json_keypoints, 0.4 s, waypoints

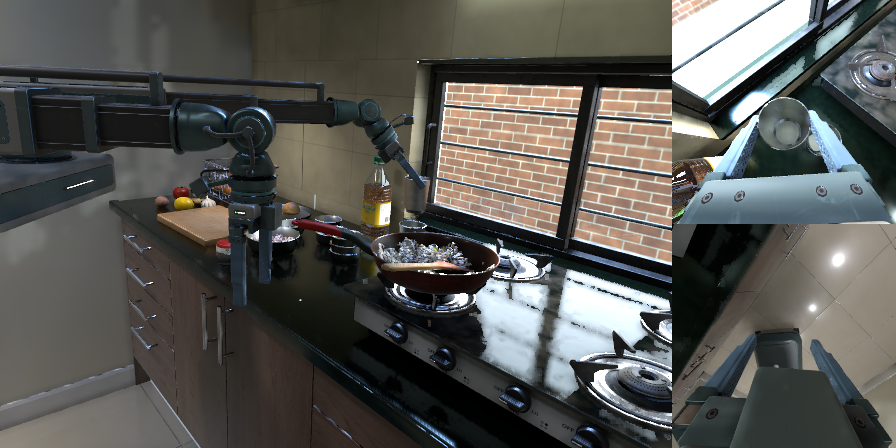R 587 -98 1029, 0 0 -100, -17 -99 0, 80. L 881 556 1088, 66 9 -75, 12 -99 -1, 68. Camera 766 -764 1331, -8 96 -28, 99 10 5
{"right": {"points": [586.5, -97.9, 1148.6, 595.2, -49.0, 1028.5, 578.0, -147.5, 1028.8]}, "left": {"points": [801.4, 545.3, 1177.8, 885.8, 511.7, 1087.9, 875.2, 599.3, 1088.5]}}

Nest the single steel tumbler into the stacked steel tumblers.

{"right": {"points": [586.5, -97.9, 1148.8, 595.2, -49.0, 1028.7, 578.1, -147.5, 1028.9]}, "left": {"points": [793.4, 470.8, 1177.9, 875.0, 433.2, 1087.9, 870.9, 517.7, 1088.6]}}
